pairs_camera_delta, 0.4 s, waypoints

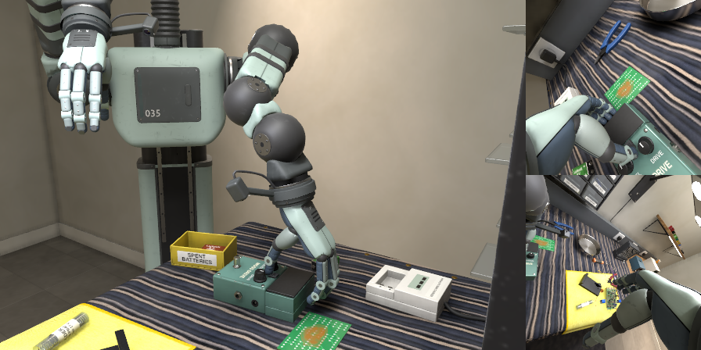R -219 -75 590, 0 97 26, 17 26 -95, 81, tips 13 -10 103, 18 89 104, 3 90 105, -11 90 102. L 41 150 623, -31 86 40, -83 -45 33, 59, tips 12 -3 104, 18 -74 105, 3 -75 105, -10 -76 102. Camera 348, 0 -96 -26

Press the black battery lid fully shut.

R: position x=+1 y=+0 z=+0 rotation rx=+0.1 ry=+0.0 rz=+0.0 | L: position x=+0 y=+5 z=+2 rotation rx=+0.0 ry=+0.0 rz=-0.1 grip=-13 thumb thumb_x=+0 thumb_y=-4 thumb_z=+1 index index_x=+0 index_y=+0 index_z=+0 middle middle_x=+0 middle_y=+0 middle_z=+0
